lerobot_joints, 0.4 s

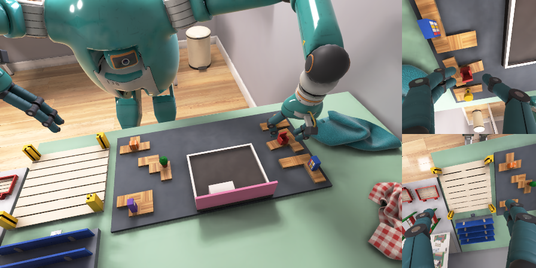R joints 132 60 -78 93 111 -98 -26, 510 -117 224, 0 0 -100, 0 100 0, 126, tips 0 -75 146, 12 74 147, -12 74 147. L joints 124 99 -110 87 -69 84 -87, 459 493 72, -16 -5 -99, -10 -99 6, 48, tips 0 33 145, 12 -31 146, -12 -31 146. Torso joints 380. Base. Camera 867 251 542, -68 1 -74, 7 100 -4
{"right_j1.pos": 131.5, "right_j2.pos": 59.7, "right_j3.pos": -77.6, "right_j4.pos": 93.0, "right_j5.pos": 111.1, "right_j6.pos": -98.2, "right_j7.pos": -25.9, "right_grip.pos": 100, "right_thumb_x.pos": 0.0, "right_thumb_y.pos": -74.9, "right_thumb_z.pos": 145.6, "right_index_x.pos": 11.5, "right_index_y.pos": 73.6, "right_index_z.pos": 146.7, "right_middle_x.pos": -11.5, "right_middle_y.pos": 73.6, "right_middle_z.pos": 146.7, "left_j1.pos": 124.2, "left_j2.pos": 98.8, "left_j3.pos": -109.5, "left_j4.pos": 87.2, "left_j5.pos": -68.6, "left_j6.pos": 84.4, "left_j7.pos": -87.4, "left_grip.pos": 38, "left_thumb_x.pos": 0.0, "left_thumb_y.pos": 33.3, "left_thumb_z.pos": 145.5, "left_index_x.pos": 11.5, "left_index_y.pos": -31.4, "left_index_z.pos": 146.4, "left_middle_x.pos": -11.5, "left_middle_y.pos": -31.4, "left_middle_z.pos": 146.4, "t1.pos": 380.3, "forward.pos": 0.0, "left.pos": 0.0, "turn_left.pos": 0.0}

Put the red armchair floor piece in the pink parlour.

{"right_j1.pos": 131.5, "right_j2.pos": 59.7, "right_j3.pos": -77.6, "right_j4.pos": 93.0, "right_j5.pos": 111.0, "right_j6.pos": -98.3, "right_j7.pos": -25.9, "right_grip.pos": 100, "right_thumb_x.pos": 0.0, "right_thumb_y.pos": -74.9, "right_thumb_z.pos": 145.6, "right_index_x.pos": 11.5, "right_index_y.pos": 73.6, "right_index_z.pos": 146.8, "right_middle_x.pos": -11.5, "right_middle_y.pos": 73.6, "right_middle_z.pos": 146.8, "left_j1.pos": 121.7, "left_j2.pos": 99.4, "left_j3.pos": -110.1, "left_j4.pos": 88.9, "left_j5.pos": -69.0, "left_j6.pos": 81.1, "left_j7.pos": -87.4, "left_grip.pos": 9, "left_thumb_x.pos": 0.0, "left_thumb_y.pos": 13.1, "left_thumb_z.pos": 145.5, "left_index_x.pos": 11.5, "left_index_y.pos": -11.3, "left_index_z.pos": 146.5, "left_middle_x.pos": -11.5, "left_middle_y.pos": -11.3, "left_middle_z.pos": 146.5, "t1.pos": 380.3, "forward.pos": 0.0, "left.pos": 0.0, "turn_left.pos": 0.0}
